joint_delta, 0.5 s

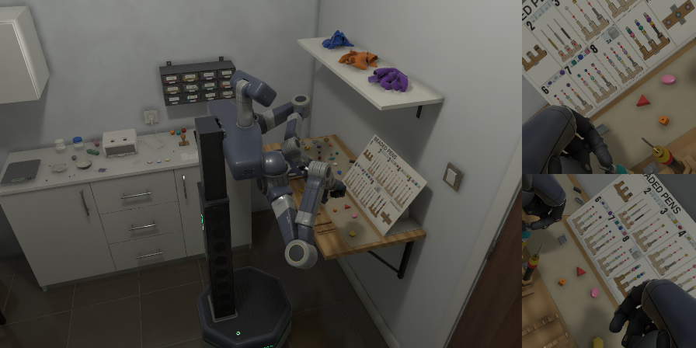R joints 83 67 -50 136 90 -98 15, 320 -231 1066, 0 0 -100, 87 49 0, 13, tips 17 27 106, 18 66 108, 6 43 74, -10 40 66, -21 39 59. L joints 6 100 -95 122 63 -97 116, 345 -16 996, 0 0 -100, -100 0 0, 1, tips 18 -34 106, 19 -57 107, 7 -45 63, -10 -43 56, -22 -42 51. Torso joints 579. Base. Camera -297 -1358 2062, 23 79 -57, 96 -28 0

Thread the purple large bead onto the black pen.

Rt500500500i500500500m500500500r500500500l500500500 L500500500500500500500508t500505500i499492500m500500506r499503506l500501503
